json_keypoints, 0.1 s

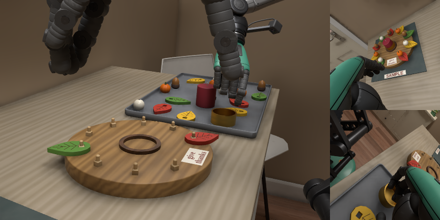R 295 -257 43, 0 0 -100, -1 100 0, 31, tips 16 15 107, 16 79 108, 6 44 74, -10 40 66, -22 39 59. L 440 269 232, 0 0 -100, -100 0 0, 96, tips 15 12 123, 21 -106 124, 4 -106 125, -13 -107 122, -28 -104 102. Base. Camera 416 530 282, 4 -95 -32, -100 -7 6
{"right": {"points": [294.8, -256.8, 162.6, 294.9, -282.0, 42.6, 294.6, -231.2, 42.7], "thumb": [15.9, 15.4, 107.2], "index": [15.8, 78.6, 107.9], "middle": [6.3, 43.8, 74.1], "ring": [-9.8, 40.1, 66.0], "little": [-21.6, 39.2, 59.4]}, "left": {"points": [440.2, 269.3, 352.1, 382.0, 269.2, 232.2, 498.0, 269.2, 232.0], "thumb": [15.1, 12.0, 123.1], "index": [21.1, -105.7, 124.2], "middle": [4.0, -106.2, 125.3], "ring": [-12.5, -106.9, 121.5], "little": [-28.1, -104.4, 102.2]}, "base": [0.0, 0.0, 0.000]}

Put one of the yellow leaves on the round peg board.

{"right": {"points": [281.6, -286.3, 158.2, 279.9, -311.5, 38.1, 282.5, -260.3, 38.2], "thumb": [16.3, 15.7, 107.1], "index": [15.7, 78.7, 107.9], "middle": [6.3, 44.0, 73.6], "ring": [-9.9, 40.4, 65.6], "little": [-21.1, 39.3, 58.7]}, "left": {"points": [440.2, 269.3, 352.0, 382.1, 269.2, 232.1, 498.1, 269.3, 232.0]}}
